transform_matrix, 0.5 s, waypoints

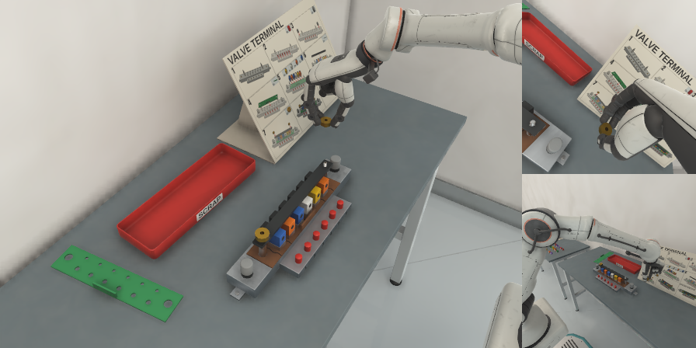R 681 -300 939, -1 1 -100, 100 4 -1, 21, tips 21 44 176, 34 84 178, 9 86 177, -14 60 80, -31 59 72. Base. Camera 310 626 1695, 37 -62 -69, -86 -51 -1
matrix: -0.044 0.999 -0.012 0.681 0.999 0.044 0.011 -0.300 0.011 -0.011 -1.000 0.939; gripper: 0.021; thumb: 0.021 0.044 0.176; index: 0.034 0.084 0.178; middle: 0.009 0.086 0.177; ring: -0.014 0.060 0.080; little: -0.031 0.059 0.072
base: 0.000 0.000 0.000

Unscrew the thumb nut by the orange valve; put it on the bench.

matrix: 0.065 0.998 0.002 0.687 0.998 -0.065 -0.005 -0.311 -0.005 0.002 -1.000 0.849; gripper: 0.006; thumb: 0.022 0.055 0.173; index: 0.033 0.079 0.176; middle: 0.009 0.081 0.175; ring: -0.014 0.062 0.079; little: -0.031 0.059 0.073
